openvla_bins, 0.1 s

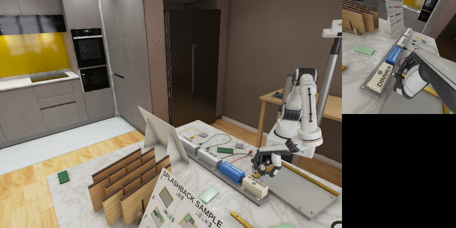R 457 303 1057, -23 96 19, -60 -29 74, 0, tips 24 50 154, 26 80 157, 9 64 88, -14 61 79, -31 60 72. Base. Camera 795, -4 -92 -40

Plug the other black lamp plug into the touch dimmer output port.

125 136 135 129 133 132 0 128 129 127 128 126 127 128 128 128 128 128 128 128 128 128 128 128 128
